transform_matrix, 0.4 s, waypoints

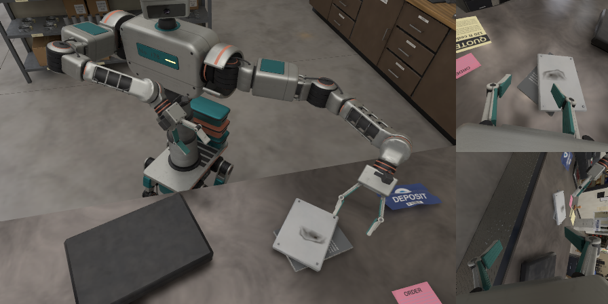R 324 326 137, 4 77 -64, 3 64 77, 144. L 300 908 108, 70 -8 -71, -12 -99 0, 99. Camera 934 797 947, -59 -33 -73, -51 86 3
right matrix: -0.999 0.033 0.037 0.324 0.050 0.641 0.766 0.326 0.002 0.767 -0.642 0.137; gripper: 0.144
left matrix: 0.703 -0.124 0.701 0.300 -0.090 -0.992 -0.085 0.908 0.706 -0.003 -0.709 0.108; gripper: 0.099

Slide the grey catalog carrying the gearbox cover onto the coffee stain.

right matrix: -0.999 0.029 0.038 0.324 0.048 0.640 0.767 0.327 -0.002 0.768 -0.641 0.137
left matrix: 0.702 -0.123 0.701 0.284 -0.089 -0.992 -0.084 0.910 0.706 -0.003 -0.708 0.122; gripper: 0.144
